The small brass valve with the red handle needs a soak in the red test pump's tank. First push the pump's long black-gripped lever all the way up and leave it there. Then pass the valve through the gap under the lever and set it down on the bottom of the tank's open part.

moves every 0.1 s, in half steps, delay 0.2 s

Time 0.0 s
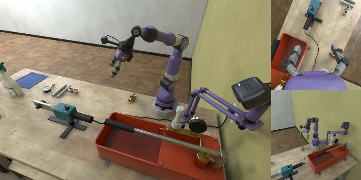C539 R474586391446584495485497599082

hold
R500502497501496501500
R500504494506490503500
R499506486513478504500
R499508477519466506500
R499512472524456509500
R500516467527448512500
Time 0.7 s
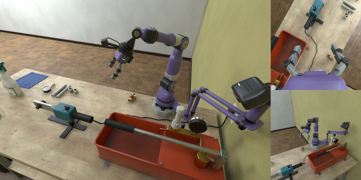C539 R474587387445583493470487594082

R501516463529444513500
R501516460529444513500
R503516459529444513500
R504518460529444516500
R507518460529444516500
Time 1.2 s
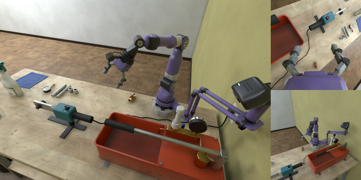C539 R474592376440579485429456554082

R508518459527444514500
R507518457526442516500
R510518457526442519500
R512518457526444519500
R512518457526444519500
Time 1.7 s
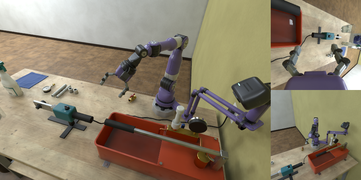C539 R476597365439575474422437502082

R514518456525444520500
R517520455522442520500
R518520454521442522500
R521520454522444523500
R519522455519446523500
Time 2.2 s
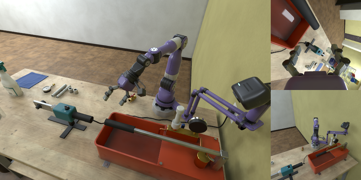C539 R480603351443571457454430445082

R515524454516450521500
R507530454512460517500
R494534456508472512500
R484538461505484507500
R479536467
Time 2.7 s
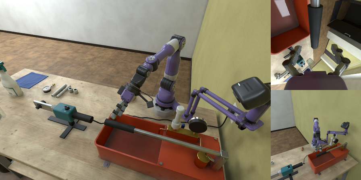C539 R482610340450568447490434425082

R481530477500498500500
R484520485
R490510493
R497504497
hold
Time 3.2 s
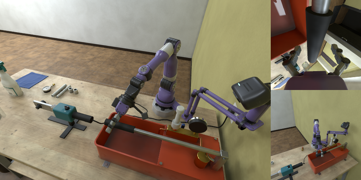C539 R478618334451568446493435424082

hold
R500498500
R500494497
R500488494499500501500
R500476489500498503500
R502462486500498503500
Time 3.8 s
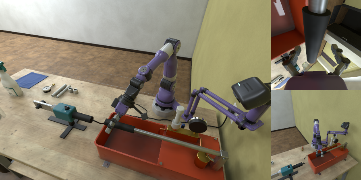C539 R478616333451568445493435425082

R505446486499496504500
R508432486498494509500
R512418484496492510500
R515412484496490510500
R516412485495488512500
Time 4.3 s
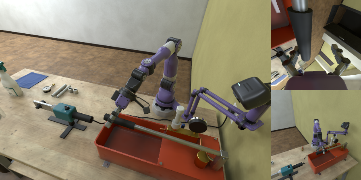C539 R479601331450566444499435424082

R521414484495488512500
R526414483495488512500
R530416482495486512500
R533418482495484512500
R536420482495484512500
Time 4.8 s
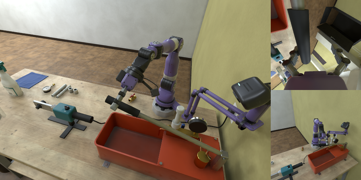C539 R486578328450560438512434426082

R537426480495484512500
R537432480495484509500
R536440482495484509500
R535448483495486509500
R531458485496488507500
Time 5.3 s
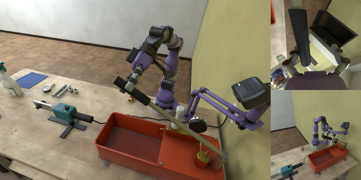C539 R496558325454553429528433431082

R526466486497490506500
R519474491499492504500
R512484492499494504500
R507490493
hold
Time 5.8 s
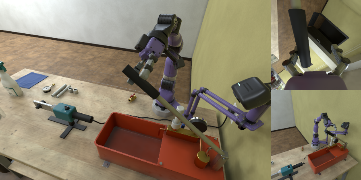C539 R502551323457551426535434434082

hold
hold
R501498496499498501500
R505494494499496501500
R508490494
R508490494499496501500
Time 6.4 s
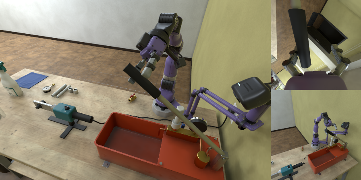C539 R502551323457550425536434435082

R508490494
R508490494499496501500
R508492494
R499500499499500501500
hold
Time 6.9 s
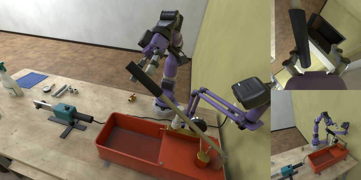C539 R504549322459550424538434436082

hold
hold
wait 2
R493494502499502501500
R483486509497506503500
R468474522496510502500
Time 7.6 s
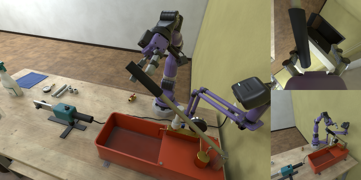C539 R503548323457549424538433436082

R455468534494516503500
R444472540493520505500
R435480544492522506500
R432498544493524505500
R434518545494526500500
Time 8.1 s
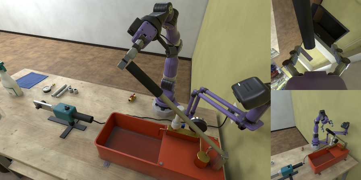C539 R489541333443542429530431434082

R441534552495530493500
R450544557499534483500
R460550567502536474500
R469554575504540469500
R475556580504542466500
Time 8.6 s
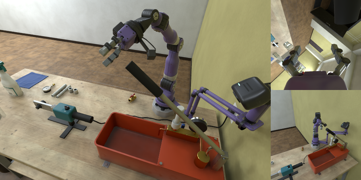C539 R475552349431551448499428431082

R479562579504542463500
R485566578504544466500
R488570578504544466500
R493574578506546467500
R497576577504546469500
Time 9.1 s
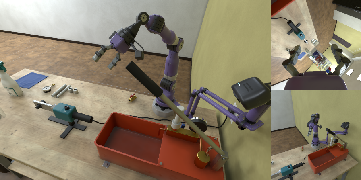C539 R471567368435571473455436438082

R502580575504546469500
R504582575506548470500
R509584573507548471500
R513584572506548473500
R517586570506548473500
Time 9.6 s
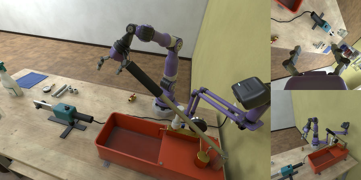C539 R472590391454589503415458469082

R520586567507548474500
R524588566509548476500
R527588563509548476494
R529588560512546475500
R532590557513544477488
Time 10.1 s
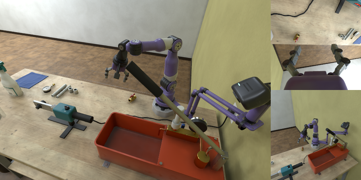C539 R478611407479595522403478506082

R535590554512544478500
R536588550512542478492
R539588547513538480500
R537586542515536481500
R534576537515532484500
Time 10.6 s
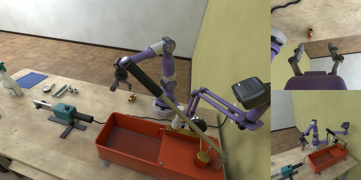C539 R488636421512593535410495543068

R530564530512526487500
R521546519508518491500
R512528511505510494500
R506514505
R501504501500502500500
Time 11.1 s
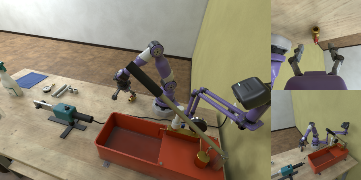C539 R495652428531586539422500562068

hold
hold
R501508501500498500497
R503520506500500500492
R506534508
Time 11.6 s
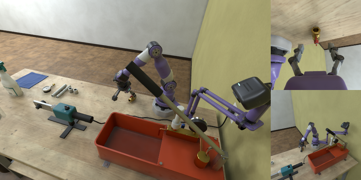C539 R495653429531587539422500562068

R507544510500500500486
R509544511
R509536511
R506524508
R503512506
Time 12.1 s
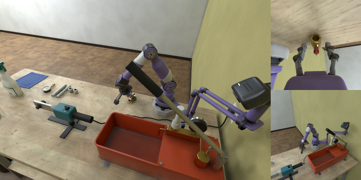C539 R497664431532586539422500563054

hold
R500500500499500501497
R500500500
R500500500500500500460
R500500500500500500460
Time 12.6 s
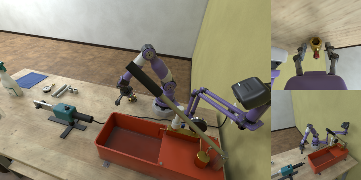C539 R498666432531587538422500563054

R500500500500500500460
R500500500500500500468
hold
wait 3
R500488500
R500474500
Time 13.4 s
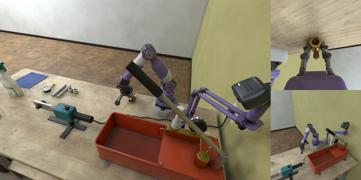C539 R497666432531587538422500563027

R498458496500496500500
R497444492501492499500
R494436483501484499500
R491436475500476500500
R487446467501470499500
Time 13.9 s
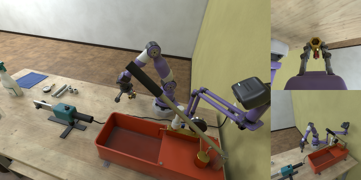C539 R497653430528587541418500557027

R484456461501466499500
R486464457500464500500
R488472457500462500500
R491476456501462499500
R493476455500462500500
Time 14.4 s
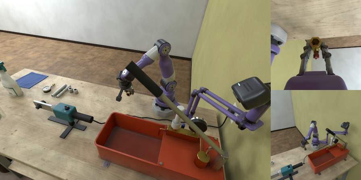C539 R493642420515587548405499531027

R494478454499464499500
R495480455499464499500
R497482453500462500500
R500482453500462500500
R502482453499462499500
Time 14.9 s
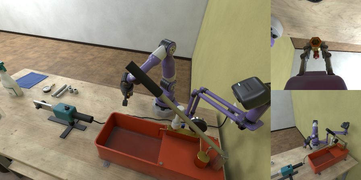C539 R491635406495586550400499491027

R504482452499462499500
R507484452500464500500
R508484453500464500500
R511484453500462500500
R512484454500462500500
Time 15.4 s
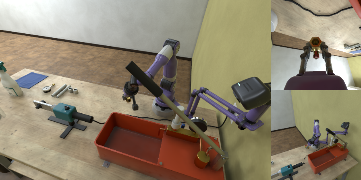C539 R493630393478587545410500456027

R515484454499462499500
R518486454499462499500
R518488454500462500500
R515488454500462500500
R511492453500464500500
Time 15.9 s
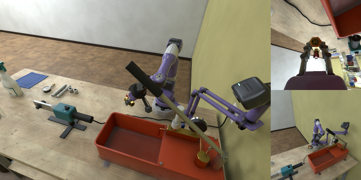C539 R497626380463586534432500426027

R508496450500464500500
R504500449499462499500
R499502448499462499500
R498502446500462500500
R498502446500460500500
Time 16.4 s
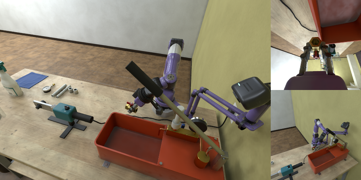C539 R499625368455587521459500409027

R499502448497462500500
R499502448497462500500
R498502446500462500500
R498502446500462500500
R499504448499462499500
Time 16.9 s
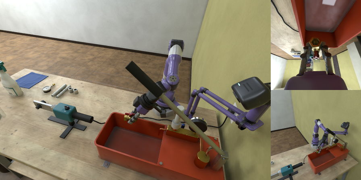C539 R498626353450587503495500400027

R499502448497462500500
R500502453499466501500
R500502459500472500500
R499500472499480499500
R499500483497486500500
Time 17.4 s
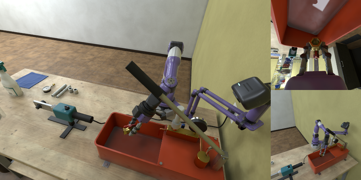C539 R498627339452587486529500404027

hold
R500498497
hold
hold
R493508502
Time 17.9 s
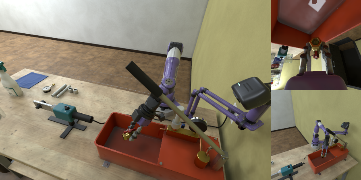C539 R498627336454587481537499407027

R486518503
R478530504
R469542504
R468550506
R472554504
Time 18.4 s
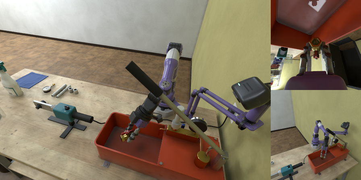C539 R493634336454587481537500407027

R482560502
R492564500
R499568501
R501566501
R501560501
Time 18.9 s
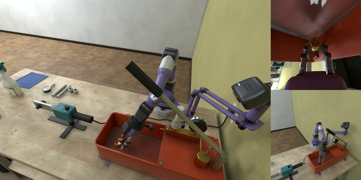C539 R488649337454587481537500407027

R501550501
R500536500
R500522500
R500514500
R501508501
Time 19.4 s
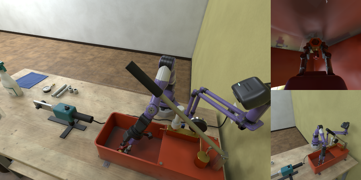C539 R488664337454587481537499407027

hold
hold
R500502500500500500525
hold
hold
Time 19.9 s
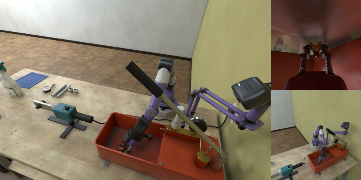C539 R489665337454587481537500407027

hold
hold
hold
hold
hold
